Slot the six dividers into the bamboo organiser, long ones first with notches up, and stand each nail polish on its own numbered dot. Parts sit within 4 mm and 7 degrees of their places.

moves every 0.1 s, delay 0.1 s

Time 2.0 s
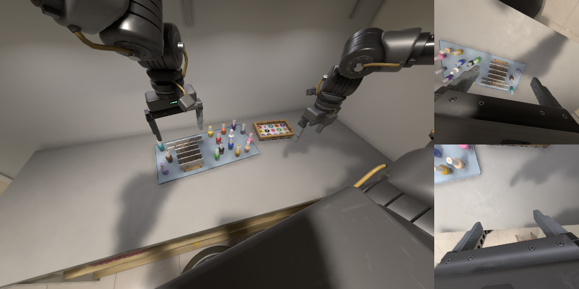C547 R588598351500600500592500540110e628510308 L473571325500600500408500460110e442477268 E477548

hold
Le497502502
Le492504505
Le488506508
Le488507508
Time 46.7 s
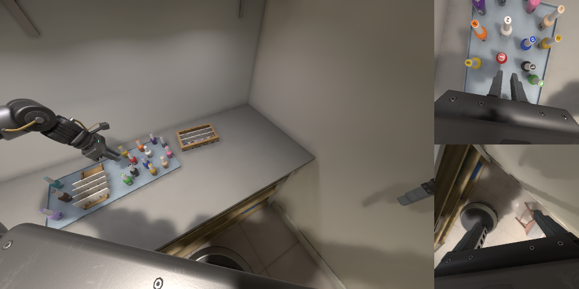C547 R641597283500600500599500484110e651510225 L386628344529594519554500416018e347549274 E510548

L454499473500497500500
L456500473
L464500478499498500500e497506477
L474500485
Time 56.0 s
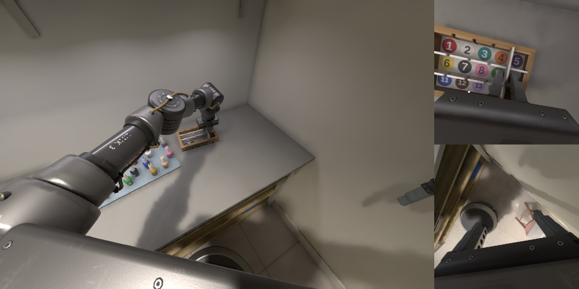C547 R641598283500600500599500484110e651510225 L483641406487594532592500538018e462559334 E510548

L487472490499503500500
L474474483500507500500
L464481476500510500500
L457490470500512500500
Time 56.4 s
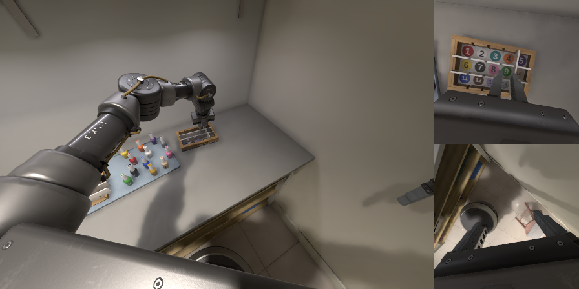C547 R641598283500600500599500484110e651510225 L478632403488594533594500534018e447549338 E510548

L456495468499514500500
L455498468499514500500
L455500468499514500500
L454501467499515500500e436495480
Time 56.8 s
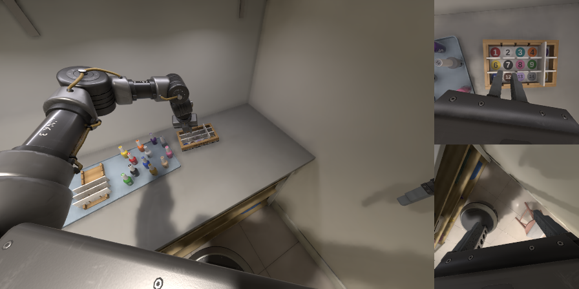C547 R641597283500600500599500484110e652510225 L461629390494594535599500516018e417544336 E510548

L454501467499516500500e436495474
L455500468499515499500e440498471
L455500468499515500500e441500466
L456500468500515500500e445502463
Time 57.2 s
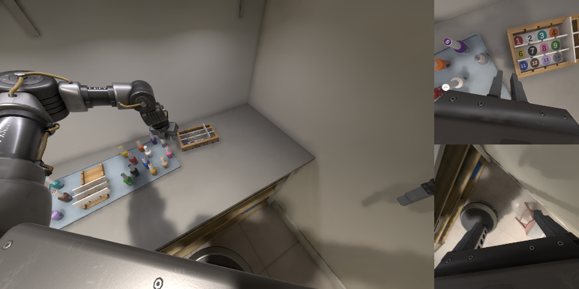C547 R641597283500600500599500484110e652510225 L440629375503594534600500491018e390542326 E510548

L455500468500516500500e448502459
L455500468499516500500
L455500468499515500500
L456499469500515500500
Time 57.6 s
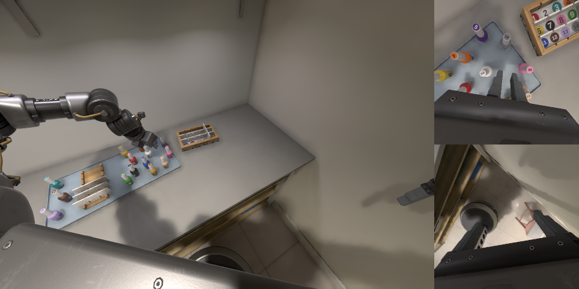C547 R641597283500600500599500484110e652510225 L421628362510594533595500469018e368543309 E510548

L455500468500516500500
L456500468500516500500
L455500468499515500500
L454499468499515500500
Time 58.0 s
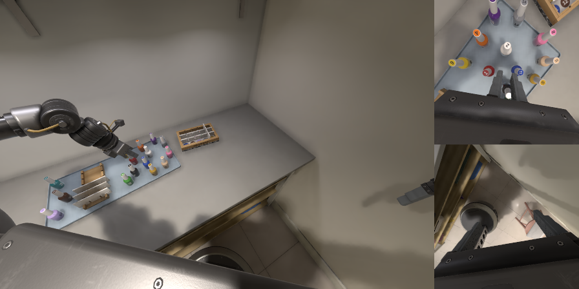C547 R641597283500600500599500484110e651510225 L402628348518594530586500449018e352547287 E510548

L455499469500515500500
L455500468500515500500
L455500468500514500500
L456500469500514500500
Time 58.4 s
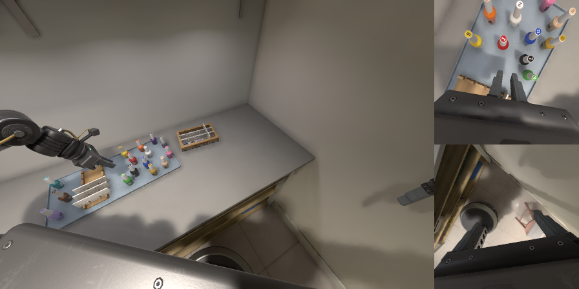C547 R641597283500600500599500484110e651510225 L384628335524594525573500432018e344551265 E510548

L457500469500513501500e496510464
L464500474499511501500
L474500481499508500500
L484500489500505500500
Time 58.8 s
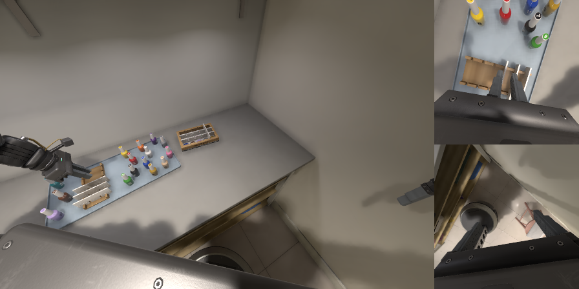C547 R641597283500600500599500484110e652510225 L369628324527594522561500421018e342554250 E510548

L491500494
L496501497500501501500
Le499496502
L500501501
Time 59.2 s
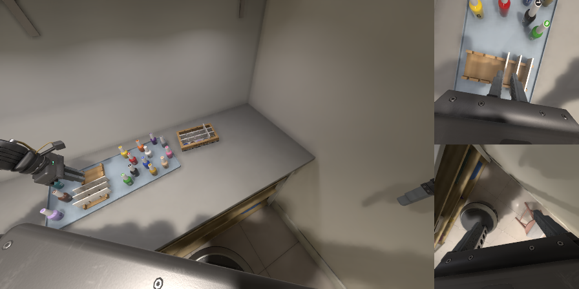C547 R641598283500600500599500484110e651510225 L364628320528594520558500418018e342555246 E510548

L500501501
hold
hold
L500509500
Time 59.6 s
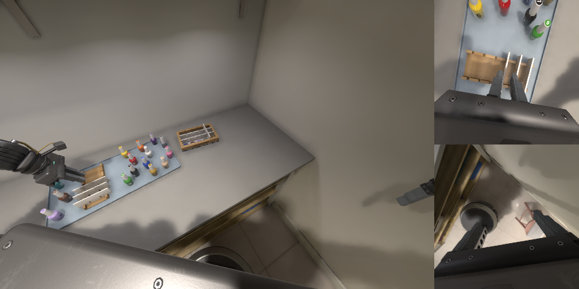C547 R641598283500600500599500484110e652510225 L364629321528594520558500418018e342554247 E510548

L500520501500501500500
L499529501
L499533501
L499526501500500500500
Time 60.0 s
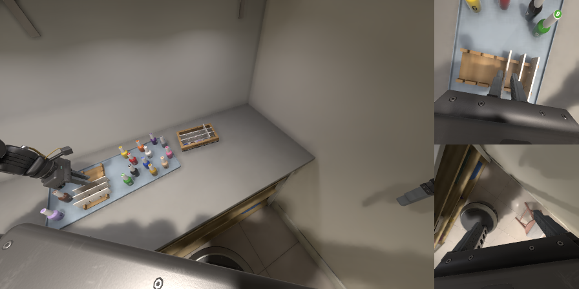C547 R641598283500600500599500484110e651510225 L364638321528594520557500418018e342554248 E510548

L499515500
L500506500
L500501500
hold
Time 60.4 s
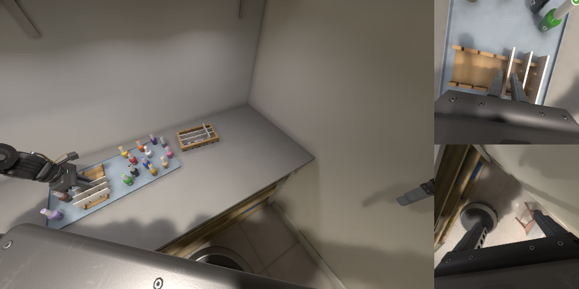C547 R641598283500600500599500484110e652510225 L363644321528594520557500418018e342554251 E510548

L500500500500500500482
L500500500
hold
hold
L500498500
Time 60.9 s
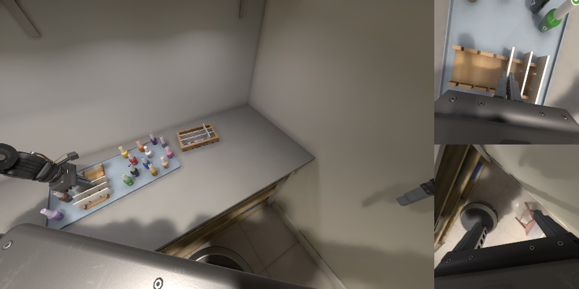C547 R641598283500600500599500484110e652510225 L363644321528594519557500418004e342554251 E510548

L500491500
L500482500
L501468501
L505458503500499500500
